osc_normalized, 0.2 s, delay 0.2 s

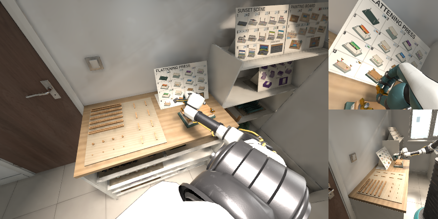R 447 -579 107, 21 -17 -96, 74 -61 27, 7, tips 14 35 124, 24 56 125, 6 57 125, -10 43 56, -22 42 51. Base. Head -40 46. Camera 56 -57 707, 53 -44 -73, -64 -77 0

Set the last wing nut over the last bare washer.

[0.000, 0.000, 0.000, 0.000, 0.000, 0.000, 1.00, 0.000, 0.000, 0.000, 0.000, 0.000, 0.000, 0.000, 0.000, 0.000, 0.000, 0.000, 0.000, 0.000, 0.000, 0.000, 0.007, -0.208, -0.058, 0.000, 0.000]
